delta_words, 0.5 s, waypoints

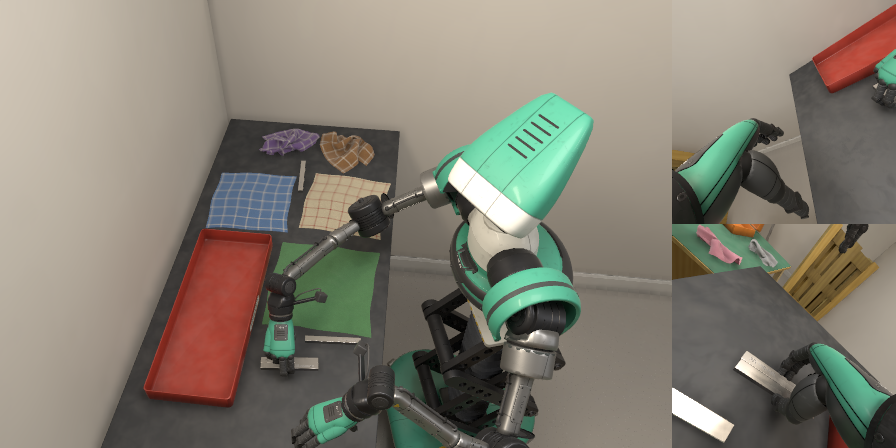R -126 1365 767, 0 100 0, 0 0 -100, 26, tips 15 28 123, 23 69 125, 6 69 124, -10 42 56, -22 42 51. L -24 1196 509, 0 100 0, 99 0 15, 96, tips 15 12 123, 21 -106 124, 4 -106 125, -13 -107 122, -28 -104 102. Base. Camera 2229, 0 74 68, 100 0 0

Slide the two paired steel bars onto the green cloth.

R right 0 open 8t500495501i501502500m500502500r500501500l501499500 L right 0 B500500500
